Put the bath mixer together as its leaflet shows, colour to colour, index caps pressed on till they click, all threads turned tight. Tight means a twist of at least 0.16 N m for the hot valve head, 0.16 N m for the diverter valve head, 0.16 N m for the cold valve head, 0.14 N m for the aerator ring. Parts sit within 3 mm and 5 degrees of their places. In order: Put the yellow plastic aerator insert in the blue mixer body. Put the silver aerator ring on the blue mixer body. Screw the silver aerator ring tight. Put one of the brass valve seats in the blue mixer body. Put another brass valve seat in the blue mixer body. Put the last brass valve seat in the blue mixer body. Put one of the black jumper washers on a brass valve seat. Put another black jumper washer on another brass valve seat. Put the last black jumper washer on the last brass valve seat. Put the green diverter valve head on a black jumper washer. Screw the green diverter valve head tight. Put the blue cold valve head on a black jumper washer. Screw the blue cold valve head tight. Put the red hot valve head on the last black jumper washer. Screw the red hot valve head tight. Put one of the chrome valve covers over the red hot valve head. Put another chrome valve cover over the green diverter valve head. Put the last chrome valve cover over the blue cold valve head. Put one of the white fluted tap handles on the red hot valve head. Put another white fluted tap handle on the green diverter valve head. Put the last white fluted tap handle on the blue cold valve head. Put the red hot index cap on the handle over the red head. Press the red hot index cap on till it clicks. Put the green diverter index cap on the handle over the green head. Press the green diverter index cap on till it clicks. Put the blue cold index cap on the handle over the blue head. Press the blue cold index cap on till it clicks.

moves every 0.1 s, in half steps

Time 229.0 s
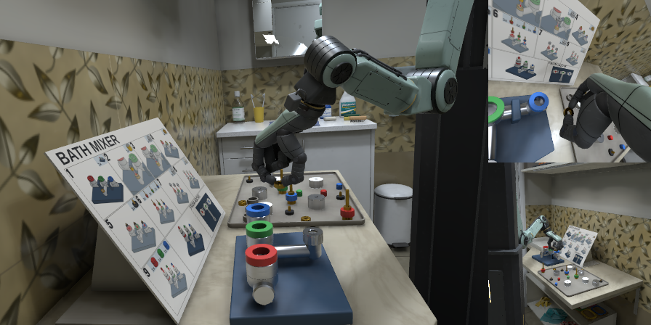C513 R514555416504600497430505571007t523536629i524573631m508553578r487550569e605515451

R476498397499492503500
R476500397501492502500
R476502397501490502500
R476502397499490503500
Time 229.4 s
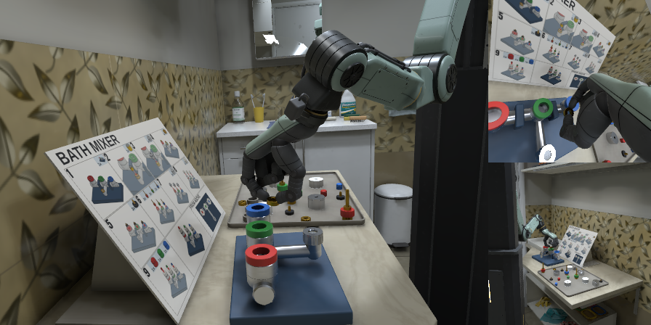C513 R510555396503600499426503567007t523536629i524573631m508553578r487550569e597508437

R476502397499492503500
R476504404499492503500
R479506409499492503500
R482506421502492504500
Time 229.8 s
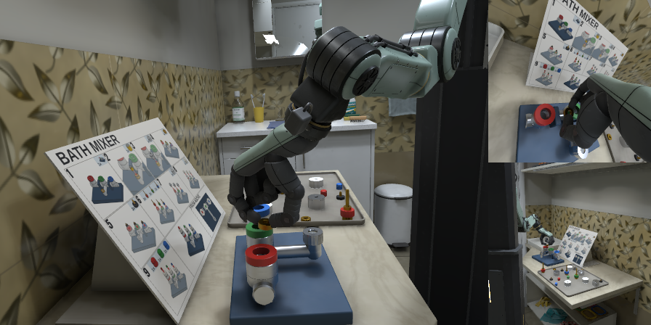C513 R504557372502600500422502562007t523536629i524573631m508553578r487550569e589496422

R483506435502492504500
R488510457499494503500
R494510475498496501500
R497506488498496501500
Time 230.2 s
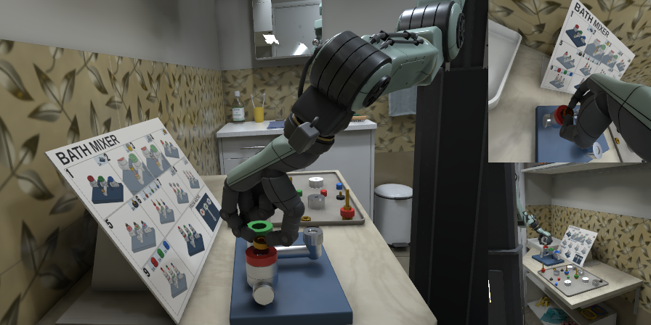C513 R502559363501600501419500559007t523536629i524573631m508553578r487550569e584487413

hold
R499502503
hold
hold
R500500500
